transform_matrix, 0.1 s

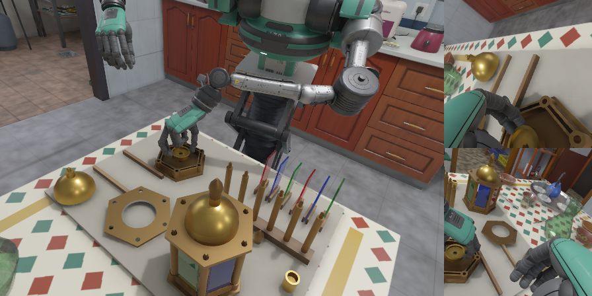R 453 -311 246, -2 27 -96, 89 44 10, 30, tips 15 24 124, 21 69 126, 4 69 125, -12 70 122, -28 72 109. L 509 -114 60, 10 12 -99, -69 72 1, 47, tips 15 -15 125, 24 -77 125, 6 -77 125, -10 -43 56, -22 -42 51. Base. Camera 1015 194 515, -75 -28 -60, -41 91 10
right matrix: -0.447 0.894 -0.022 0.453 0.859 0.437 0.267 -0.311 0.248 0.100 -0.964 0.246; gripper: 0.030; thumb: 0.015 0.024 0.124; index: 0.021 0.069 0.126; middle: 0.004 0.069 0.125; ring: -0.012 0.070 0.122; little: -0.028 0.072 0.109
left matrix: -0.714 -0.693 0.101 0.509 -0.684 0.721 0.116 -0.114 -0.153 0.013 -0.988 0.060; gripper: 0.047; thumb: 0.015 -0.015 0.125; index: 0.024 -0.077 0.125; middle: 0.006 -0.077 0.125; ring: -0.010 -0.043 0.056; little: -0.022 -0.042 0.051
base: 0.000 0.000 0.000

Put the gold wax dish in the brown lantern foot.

right matrix: -0.447 0.894 -0.022 0.453 0.859 0.437 0.267 -0.311 0.248 0.100 -0.963 0.246; thumb: 0.015 0.025 0.124; ring: -0.012 0.071 0.122
left matrix: -0.714 -0.693 0.101 0.508 -0.682 0.721 0.124 -0.115 -0.158 0.019 -0.987 0.053; gripper: 0.032; thumb: 0.016 -0.027 0.123; index: 0.023 -0.072 0.125; middle: 0.006 -0.072 0.124; little: -0.021 -0.041 0.051
